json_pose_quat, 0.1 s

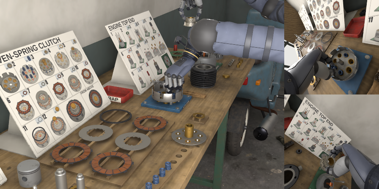R 585 -331 264, 0 0 -100, 100 -1 0, 38, tips 15 19 124, 24 72 125, 6 73 125, -10 43 56, -22 42 51. L 548 33 50, 0 0 -100, -55 -84 0, 3, tips 15 -33 124, 16 -59 125, 7 -45 63, -10 -43 55, -22 -42 51. Base. Camera 221 1205 532, 33 -87 -37, -93 -36 0
{"right": {"position": [0.585, -0.331, 0.264], "rotation": [0.001, -0.709, -0.705, 0.001], "gripper": 0.038, "thumb": [0.015, 0.019, 0.124], "index": [0.024, 0.072, 0.125], "middle": [0.006, 0.073, 0.125], "ring": [-0.010, 0.043, 0.056], "little": [-0.022, 0.042, 0.051]}, "left": {"position": [0.548, 0.033, 0.050], "rotation": [0.001, -0.958, 0.287, -0.002], "gripper": 0.003, "thumb": [0.015, -0.033, 0.124], "index": [0.016, -0.059, 0.125], "middle": [0.007, -0.045, 0.063], "ring": [-0.010, -0.043, 0.055], "little": [-0.022, -0.042, 0.051]}, "base": [0.000, 0.000, 0.000]}

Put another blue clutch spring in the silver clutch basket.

{"right": {"position": [0.585, -0.331, 0.265], "gripper": 0.024, "thumb": [0.017, 0.047, 0.116], "index": [0.022, 0.058, 0.122], "middle": [0.006, 0.060, 0.121], "ring": [-0.011, 0.042, 0.056], "little": [-0.021, 0.041, 0.052]}, "left": {"position": [0.547, 0.033, 0.046], "rotation": [0.000, -0.958, 0.287, -0.003], "gripper": 0.000, "thumb": [0.016, -0.044, 0.120], "index": [0.018, -0.048, 0.121], "middle": [0.007, -0.044, 0.063], "ring": [-0.010, -0.043, 0.056], "little": [-0.021, -0.041, 0.051]}}
